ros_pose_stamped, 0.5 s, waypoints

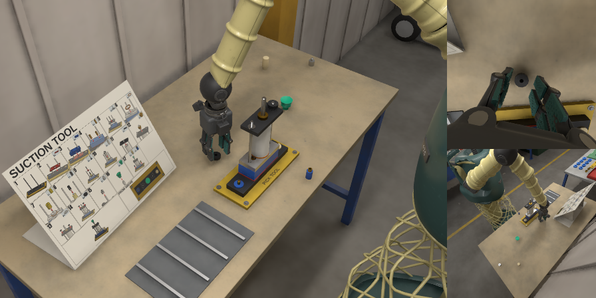R 710 -192 43, 0 -1 -100, -76 -64 0, 44. Base. Camera 521 848 1058, 11 -71 -69, -99 -16 1
pose: {position: {x: 0.7103, y: -0.1915, z: 0.0430}, orientation: {x: 0.907, y: -0.421, z: 0.003, w: 0.004}}
gripper: {position: 0.0437}
base: {forward: 0.0000, left: 0.0000, turn_left: 0.000}

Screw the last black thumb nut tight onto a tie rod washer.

pose: {position: {x: 0.7111, y: -0.1923, z: 0.0225}, orientation: {x: 0.907, y: -0.421, z: 0.003, w: 0.004}}
